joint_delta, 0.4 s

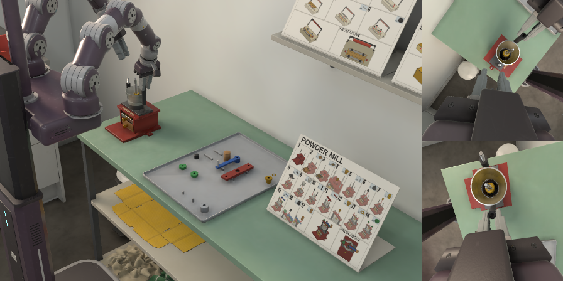R joints -27 48 19 72 24 37 -81, 489 92 1066, -1 26 -97, 100 0 -1, 16. L joints 20 36 10 97 38 41 -113, 500 257 1144, 18 -36 -92, -89 -46 0, 26. Torso joints 908. Base. Camera -819 -1943 2276, 54 66 -52, 78 -63 0

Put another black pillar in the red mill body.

R499540514478519469478484 L500499500501500500500500 B500500500
